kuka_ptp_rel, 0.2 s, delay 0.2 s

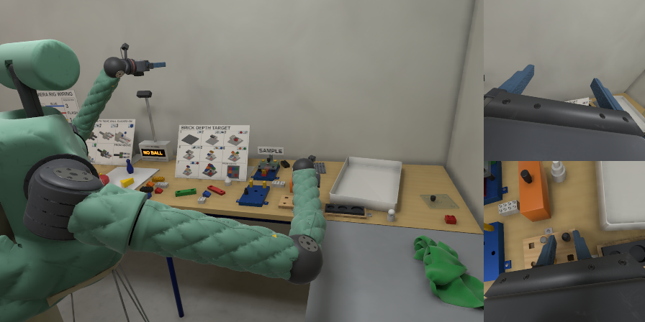R joints 62 26 -71 84 -124 51 12, 957 27 82, 49 46 -74, 69 -73 0, 33. L joints -6 68 51 136 -140 76 39, 548 633 628, 93 37 -7, 37 -93 -2, 110. Torso joints 704. Base. Camera 133 -950 767, 43 82 -39, 87 -49 -9

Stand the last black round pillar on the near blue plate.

R: PTP_REL {A1 -0.63, A2 -0.76, A3 -0.25, A4 -1.52, A5 -0.31, A6 -1.08, A7 -0.62}
